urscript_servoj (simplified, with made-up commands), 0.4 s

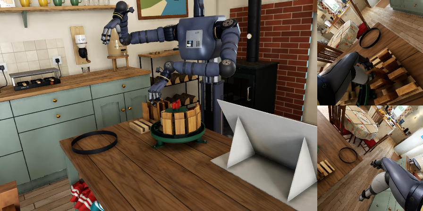R joints 80 56 -42 108 -111 103 -142, 531 -303 494, 0 0 -100, 100 0 0, 96, tips 15 -12 123, 21 106 124, 4 106 125, -13 107 122, -28 104 102. L joints 53 21 -76 99 25 -74 59, 530 -12 142, 0 0 -100, -96 28 0, 7, tips 15 -35 124, 24 -58 126, 6 -58 126, -10 -40 62, -21 -39 56. Torso joints 789. Base. Camera 1549 895 560, -72 -63 -30, -64 77 -7
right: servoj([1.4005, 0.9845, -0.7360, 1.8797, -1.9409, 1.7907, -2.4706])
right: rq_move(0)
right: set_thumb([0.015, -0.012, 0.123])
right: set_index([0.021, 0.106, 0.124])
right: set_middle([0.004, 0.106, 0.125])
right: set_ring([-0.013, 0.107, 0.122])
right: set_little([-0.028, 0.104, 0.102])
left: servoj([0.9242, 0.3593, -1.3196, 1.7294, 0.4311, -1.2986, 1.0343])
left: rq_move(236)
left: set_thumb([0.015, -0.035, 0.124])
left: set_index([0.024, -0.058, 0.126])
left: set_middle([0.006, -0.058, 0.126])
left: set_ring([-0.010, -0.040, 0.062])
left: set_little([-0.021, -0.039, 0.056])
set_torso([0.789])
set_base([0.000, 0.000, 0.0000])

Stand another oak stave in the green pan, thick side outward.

right: servoj([1.4009, 0.9833, -0.7365, 1.8789, -1.9415, 1.7910, -2.4707])
left: servoj([1.0196, 0.3688, -1.2409, 1.6648, 0.5647, -1.3059, 0.9188])
left: rq_move(255)
left: set_thumb([0.017, -0.050, 0.120])
left: set_index([0.022, -0.050, 0.123])
left: set_middle([0.006, -0.051, 0.123])
left: set_ring([-0.010, -0.041, 0.058])
left: set_little([-0.021, -0.040, 0.054])
set_base([0.000, 0.000, 0.0002])
